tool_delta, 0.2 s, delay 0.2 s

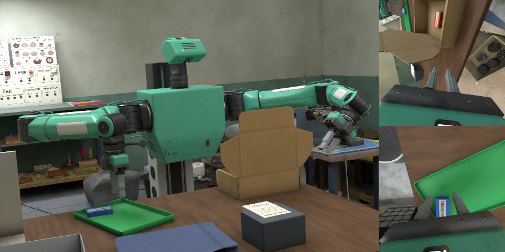R -247 406 1506, 1 100 1, 45 0 -89, 51. L 431 342 1632, -65 64 -41, 61 76 23, 20. Base. Camera 472, -1 14 99, 100 6 0

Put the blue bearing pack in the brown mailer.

R444491508499500519500 L500500500500500500499 B500500500
